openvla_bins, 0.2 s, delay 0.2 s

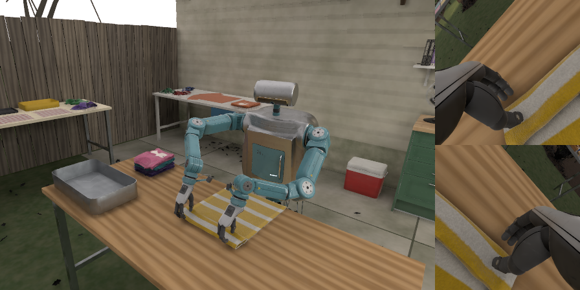R -140 309 1288, 9 87 48, -60 43 -67, 35, tips 15 22 124, 21 72 126, 4 72 125. L 45 364 1146, 10 88 47, 66 -41 63, 34, tips 15 -22 124, 21 -72 125, 4 -72 125. Base. Camera 1576, 2 -94 -34

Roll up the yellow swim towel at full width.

128 134 130 128 128 128 92 128 128 128 128 128 128 128 128 128 128 134 130 129 128 127 92 128 128 128 128 128 128 128 128 128 128 128 128
